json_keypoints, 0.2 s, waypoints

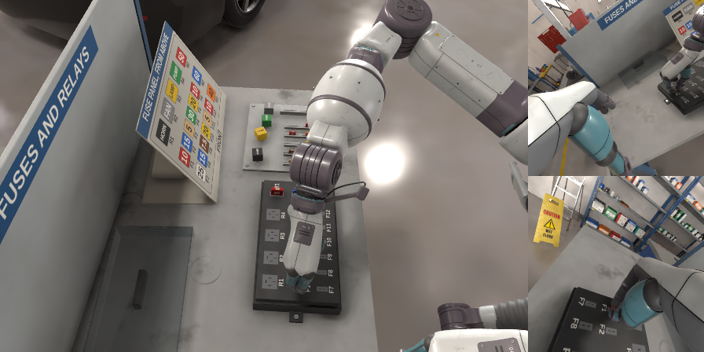R 666 5 65, 3 8 -100, 26 96 9, 0, tips 21 49 152, 25 69 154, 9 55 78. L 501 247 288, 0 0 -100, -100 0 0, 119, tips 22 14 152, 30 -130 154, 6 -130 154. Camera 740 411 905, 1 -63 -77, -100 -4 1
{"right": {"points": [663.3, -5.2, 184.3, 663.7, -5.0, 63.9, 668.9, 14.3, 65.6], "thumb": [21.4, 49.1, 152.4], "index": [24.5, 69.2, 154.2], "middle": [9.1, 55.4, 78.5]}, "left": {"points": [501.0, 247.2, 408.0, 431.5, 247.2, 288.0, 570.5, 247.2, 288.0], "thumb": [21.5, 13.6, 151.9], "index": [29.9, -129.6, 153.6], "middle": [5.8, -130.1, 154.5]}}

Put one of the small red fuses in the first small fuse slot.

{"right": {"points": [663.2, -6.1, 187.8, 663.8, -4.5, 67.4, 668.9, 14.8, 69.4], "thumb": [23.4, 56.7, 150.2], "index": [25.7, 60.6, 151.6], "middle": [9.1, 55.4, 78.4]}, "left": {"points": [501.1, 247.7, 407.9, 431.6, 247.6, 287.9, 570.6, 247.7, 287.9]}}
